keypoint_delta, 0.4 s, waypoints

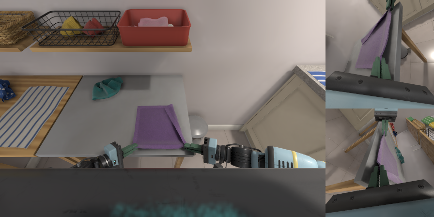R 111 555 214, -90 30 32, -19 -92 35, 4. L -127 552 212, 67 40 62, 0 84 -55, 3. Base. Head 0 52. Camera 580, 0 79 61, 100 0 0

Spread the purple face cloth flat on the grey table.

R500500500500496501501504498 L500499500500513492500488508 B500500500 E500500
